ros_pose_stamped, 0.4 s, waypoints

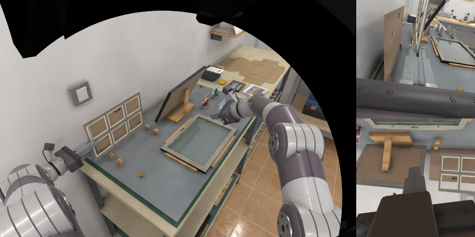R 715 -17 227, 48 62 -63, -87 44 -23, 0. L 532 459 163, 90 -44 0, -44 -90 0, 3. Base. Camera 2 28 758, 78 12 -62, 15 -99 0
right_pose: {position: {x: 0.7146, y: -0.0175, z: 0.2266}, orientation: {x: -0.515, y: 0.741, z: 0.130, w: 0.411}}
right_gripper: {position: 0.0000}
left_pose: {position: {x: 0.5319, y: 0.4589, z: 0.1628}, orientation: {x: 0.690, y: -0.162, z: 0.688, w: 0.160}}
left_gripper: {position: 0.0026}
base: {forward: 0.0000, left: 0.0000, turn_left: 0.000}

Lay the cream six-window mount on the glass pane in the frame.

right_pose: {position: {x: 0.7146, y: -0.0177, z: 0.2266}, orientation: {x: -0.515, y: 0.741, z: 0.130, w: 0.411}}
left_pose: {position: {x: 0.4677, y: 0.3240, z: 0.1636}, orientation: {x: 0.705, y: -0.060, z: 0.659, w: 0.255}}
left_gripper: {position: 0.0000}
base: {forward: 0.0000, left: -0.0002, turn_left: 0.000}
